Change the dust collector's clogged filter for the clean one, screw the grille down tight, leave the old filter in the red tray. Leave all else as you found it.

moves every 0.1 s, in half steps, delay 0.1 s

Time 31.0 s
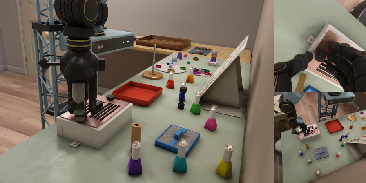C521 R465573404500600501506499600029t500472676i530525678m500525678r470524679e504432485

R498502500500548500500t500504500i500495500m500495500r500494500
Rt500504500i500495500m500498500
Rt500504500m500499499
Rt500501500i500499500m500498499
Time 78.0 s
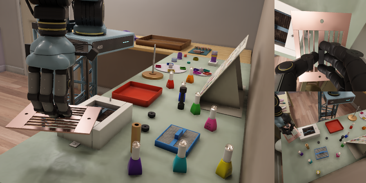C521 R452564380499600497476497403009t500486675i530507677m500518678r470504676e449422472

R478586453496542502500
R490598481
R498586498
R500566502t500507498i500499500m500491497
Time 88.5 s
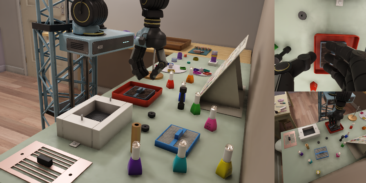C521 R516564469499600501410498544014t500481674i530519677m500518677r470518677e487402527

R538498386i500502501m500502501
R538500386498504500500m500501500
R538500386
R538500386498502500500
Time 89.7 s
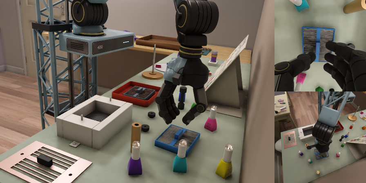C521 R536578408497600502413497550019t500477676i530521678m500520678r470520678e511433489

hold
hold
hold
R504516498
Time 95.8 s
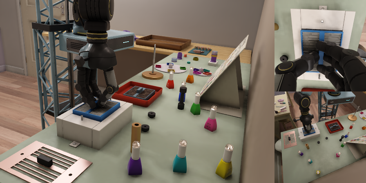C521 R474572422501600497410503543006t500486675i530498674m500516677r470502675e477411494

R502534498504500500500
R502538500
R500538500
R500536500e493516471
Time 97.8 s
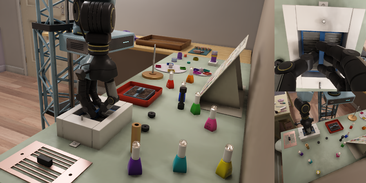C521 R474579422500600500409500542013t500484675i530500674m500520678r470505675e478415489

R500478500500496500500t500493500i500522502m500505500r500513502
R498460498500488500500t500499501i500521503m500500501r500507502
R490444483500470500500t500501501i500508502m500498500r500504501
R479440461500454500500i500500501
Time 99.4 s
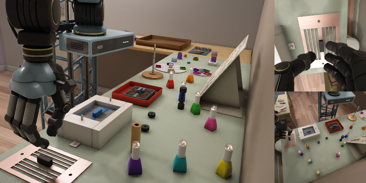C521 R449578373499600499451498413020t500478676i530521678m500521678r470521678e449434461

R502526502498488500500
hold
hold
hold
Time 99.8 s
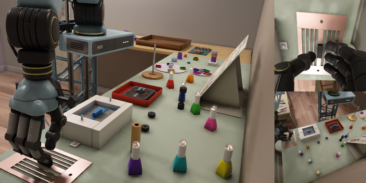C521 R449583373499600498458498409020t500478676i530521678m500521678r470521678e449435459

R502516502498502500500
R502532504t500502500i500499500m500499500r500499500
R502534502t500505500i500496500m500496500r500496500
R500526502t500505500
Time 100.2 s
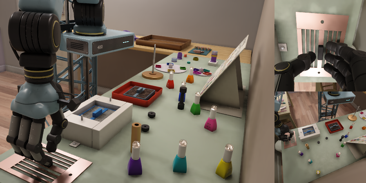C521 R449587373499600497457497410018t500478676i530520678m500520678r470520678e449437458

R500514502t500505500i500496500m500496500r500496500
Rt500505500i500496500m500501500r500496500
Rt500501500i500496500r500496500
Ri500496500r500496500
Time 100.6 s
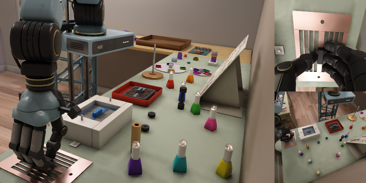C521 R449590374499600497457497410012t500483676i530516678m500518678r470515678e449438457

Ri500496500r500495500
Ri500496500
R502500500t500499500i500496500r500495500
Ri500496500r500495500
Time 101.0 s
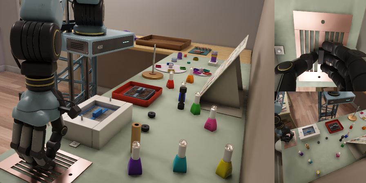C521 R449590373499600497457497410013t500483676i530511678m500519678r470511678e449438457

Rt500502499i500501500r500500499
R500500502t500506498i500500499m500498499r500499499
Rt500507498i500499499m500497499r500499499
hold
hold
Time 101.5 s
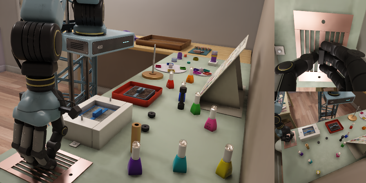C521 R449590374499600497457497410010t500486675i530509677m500519678r470508677e449438457

Rm500496499
hold
Rm500495499
Rt500504498i500499500r500499500
hold
Rt500505498
Ri500499500m500494498r500499499
R500496500
R498490498t500506498r500499499
R498474498r500499500
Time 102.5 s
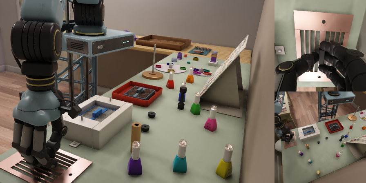C521 R449589374499600497457497410010t500486675i530507677m500519678r470506676e449438457

R500456500
R502430502i500499500m500493498r500499500
R503410506500498500500t500506498r500498500
R509404523500482500500t500507497i500498499m500492497r500498499
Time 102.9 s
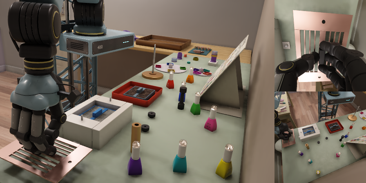C521 R450575374499600497458497410009t500487675i530507677m500520678r470506677e449430464

R521414545498462502500t500508497i500498499m500491497r500498499
R534440571496436502500i500498499r500498499
R543464592496416502500t500509496i500498499m500490497e471438573
R546484600494406501500t500508497e464448568
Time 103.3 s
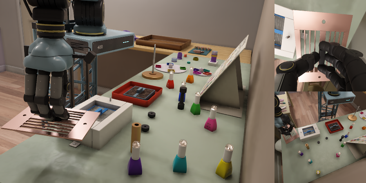C521 R456562388500600493500493400009t500487675i530505676m500520678r470504676e446416479

R548496603494406499500
R548502603496406498500r500499500
R546504600496406498500
R543510596497410496500
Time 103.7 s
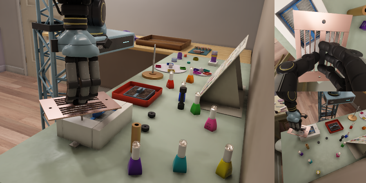C521 R466562410506599491565489425009t500488675i530504676m500520678r470504676e439408492

R540518585499420494500
R527528556500446496500
R513534528500474498500
R507524511502492498500
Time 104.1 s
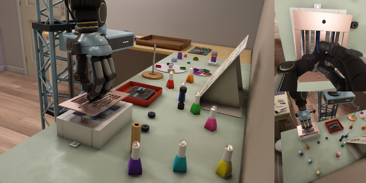C521 R473567423512599493590486459009t500488675i530504676m500520678r470503676e434408493

hold
Ri500499500m500488496r500499500
hold
hold
R498504498502500502500
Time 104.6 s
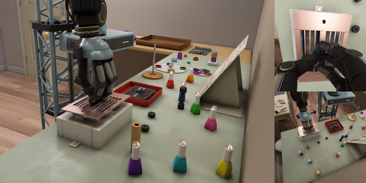C521 R473568423513599494590486459009t500488675i530504676m500520678r470503676e433408492

R497508496503500504500
R498510496503500504500
R500508498
R500510500
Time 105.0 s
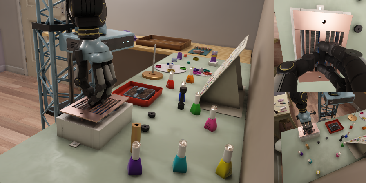C521 R472570423510599496590489459009t500488675i530504676m500520678r470503676e435409490

R500512500
R500514500
R500514500t500506498m500491497
R502512500503500506500t500502499m500497499
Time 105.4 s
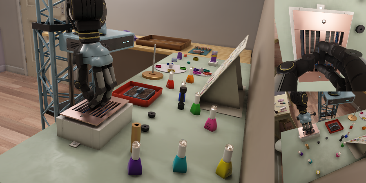C521 R472572423510599496590489459009t500488675i530504676m500520678r470503676e435411487

R502506498505500513500t500499500m500501500
R504500498503500510500i500501500r500501500
R500498500t500499500i500502500m500501500r500502500
R498500500m500501500
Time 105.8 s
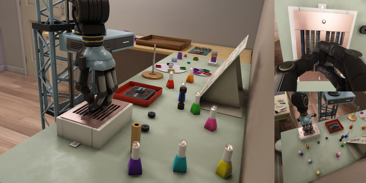C521 R473574423504600498591496459012t500486676i530504676m500521679r470503676e440411486

Rt500497499i500504500m500503499r500504500
Rt500493500i500512501m500507499r500510501
Rt500490500i500517502m500508500r500516502
Rm500505500r500515502
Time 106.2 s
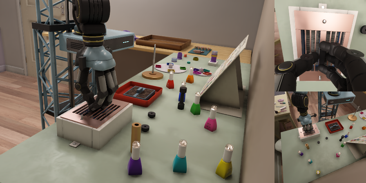C521 R472574423504600498591496459020t500482675i530511676m500526678r470509676e440411486

Rm500501500
Ri500503501m500498500
R500498500502500504500m500497500
R500490500503498506500m500497500r500501500
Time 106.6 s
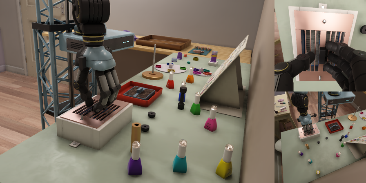C521 R472574423504600498591496459029t500476675i530522678m500528678r470522678e441411486

R502474500502494504500m500497500
R506462499500486502500t500496500i500504500m500501500r500504500
R522462501500470500500t500495500i500506500m500503500r500505500
R547470498500454500500i500505500m500502500r500505500
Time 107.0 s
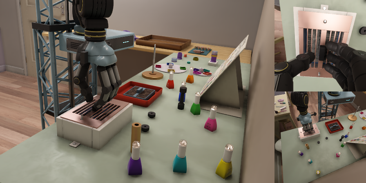C521 R474568423501600499594499466028t500474675i530524678m500526678r470524678e441409490

R575480497500436500500e501508488
R597490498500422500500e506518470
R607500497500416500500e513526459
R607512497500416500500e516534452
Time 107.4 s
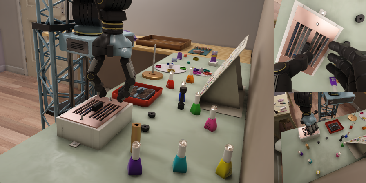C521 R491564422501600500599499516033t500471676i530527678m500528678r470528678e442412485

R601530498500418500500
R583550498500420498500
R555570499500424498500
R524578499500434498500
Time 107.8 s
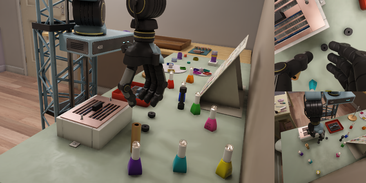C521 R510572422501600501571499570033t500471676i530527678m500528678r470528678e446423471

R508566499500454498500
R502544500500474498500
R500520502498490500500
hold
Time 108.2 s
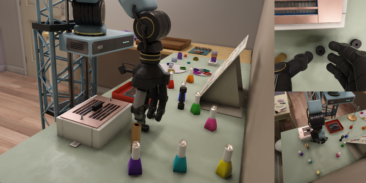C521 R512585421501600502546498589033t500471676i530527678m500528678r470528678e447430464

hold
hold
R498516500
R500530500t500501500i500498500m500498500r500498500
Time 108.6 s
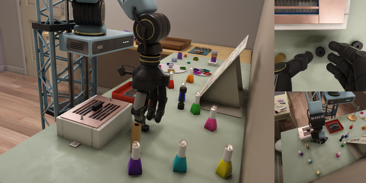C521 R512585421501600501547499588033t500471676i530527678m500528678r470528678e447431464

R500532500t500504500i500495500m500495500r500495500
R500522500r500495500
R498512500t500504500i500495500m500495500r500495500
Rt500504500i500495500m500495500r500495500
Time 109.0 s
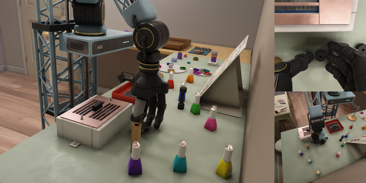C521 R512591422501600501547498588026t500474675i530523678m500524678r470524678e449433461

Rt500504500i500495500m500495500r500495500
Rt500501500i500500499m500499500r500499500
Rt500503499i500500499m500498499r500499499
R502498500t500506498i500499499m500497498r500499499
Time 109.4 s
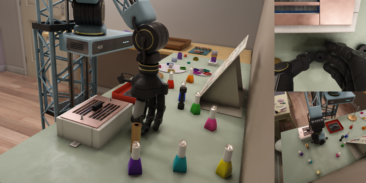C521 R512591421501600501547498588023t500475676i530520678m500522679r470520678e449433461

R502492500500498500500t500507497m500496498
R500474500500492500500i500497499m500494498r500497499
R498452500500482500500t500506498
R496424500500466500500t500505499i500498500
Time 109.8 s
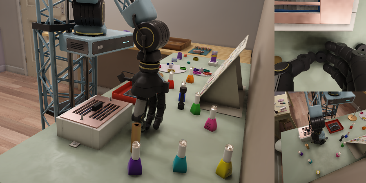C521 R512587421501600501543499590021t500478674i530518677m500523678r470518677e446431463

R490404497500452500500m500492498e442468531
R465406488500446500500
R434424476502444500500i500499500
R409454467502440500500
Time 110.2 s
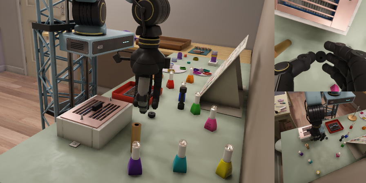C521 R507568420500600501509499600021t500478675i530517677m500523678r470516677e432424470

R394478459502438500500
R386494456502440500500
R386500458500440500500
R392508461500442502500
